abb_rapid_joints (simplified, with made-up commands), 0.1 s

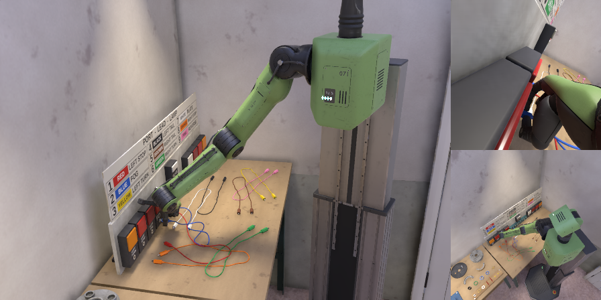R joints 8 34 48 -89 143, 259 -575 43, -3 -21 -98, -90 -42 11, 1, tips 15 34 107, 23 56 108, 7 45 63, -10 43 55. Torso joints 918. Base. Camera 1180 396 877, -74 -55 -39, -58 81 -4
MoveAbsJ [8.2,33.9,47.5,-88.8,142.9], v10, fine, tool0;
g_MoveTo 1.0;
Set_thumb [15.5,34.3,106.6];
Set_index [22.7,55.6,107.6];
Set_middle [6.7,45.2,62.6];
Set_ring [-9.9,43.4,54.8];
Set_torso [918.5];
Set_base [0.0,0.0,0.0];

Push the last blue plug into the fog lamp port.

MoveAbsJ [10.2,34.3,44.4,-86.8,141.9], v150, fine, tool0;
g_MoveTo 0.0;
Set_thumb [21.5,49.3,98.1];
Set_index [22.3,41.1,97.1];
Set_middle [6.7,45.2,62.7];
Set_ring [-9.9,43.4,55.8];
Set_base [0.1,0.0,0.0];
